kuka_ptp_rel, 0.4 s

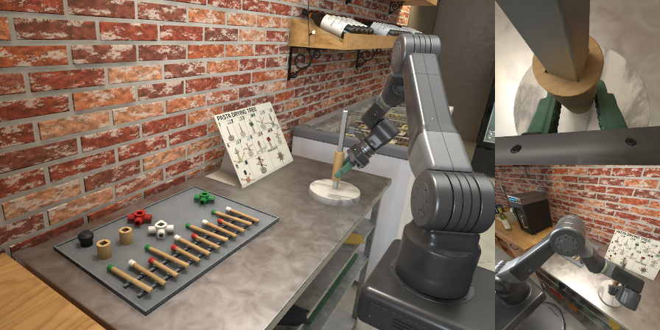R joints 58 60 62 46 64 -111, 467 -462 93, 57 32 -76, 49 -87 0, 33. Torso joints 539. Base. Camera 18 759 577, 54 -76 -35, -81 -59 5

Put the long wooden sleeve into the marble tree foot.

PTP_REL {A1 0.07, A2 3.24, A3 -0.50, A4 0.99, A5 -1.83, A6 -2.30}
GRIP(0.0)
